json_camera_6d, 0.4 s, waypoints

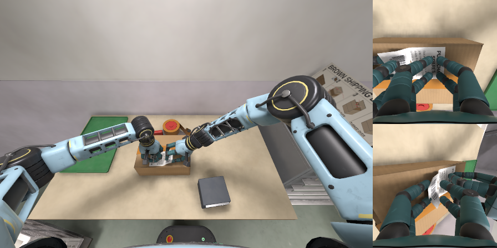R -75 152 654, -67 49 56, -74 -43 -52, 16, tips 18 -15 133, 19 17 131, -19 18 131, -19 -14 131. L -156 157 660, 0 65 76, -100 1 0, 5, tips 19 10 131, 19 -11 131, -19 -12 131, -19 11 131. Base. Head 0 50. Camera 725, 0 -65 -76
{"right": {"position": [-0.075, 0.152, 0.654], "rotation": [0.017, 0.758, -0.652, -0.742, -0.427, -0.516], "gripper": 0.016, "thumb": [0.018, -0.015, 0.133], "index": [0.019, 0.017, 0.131], "middle": [-0.019, 0.018, 0.131], "ring": [-0.019, -0.014, 0.131]}, "left": {"position": [-0.156, 0.157, 0.660], "rotation": [0.006, 0.762, -0.648, -1.000, 0.005, -0.003], "gripper": 0.005, "thumb": [0.019, 0.010, 0.131], "index": [0.019, -0.011, 0.131], "middle": [-0.019, -0.012, 0.131], "ring": [-0.019, 0.011, 0.131]}, "base": [0.000, 0.000, 0.000], "head": [0.000, 0.865]}

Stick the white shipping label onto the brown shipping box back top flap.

{"right": {"position": [-0.046, 0.149, 0.651], "rotation": [0.015, 0.761, -0.649, -0.742, -0.426, -0.517], "gripper": 0.026, "thumb": [0.019, -0.025, 0.135], "index": [0.019, 0.017, 0.131], "middle": [-0.019, 0.018, 0.131], "ring": [-0.019, -0.010, 0.131]}, "left": {"position": [-0.156, 0.161, 0.664], "rotation": [0.007, 0.763, -0.647, -1.000, 0.003, -0.007], "gripper": 0.000, "thumb": [0.019, 0.013, 0.131], "index": [0.019, -0.012, 0.132], "middle": [-0.019, -0.012, 0.132], "ring": [-0.019, 0.012, 0.131]}, "base": [0.000, 0.000, -0.001], "head": [0.000, 0.865]}
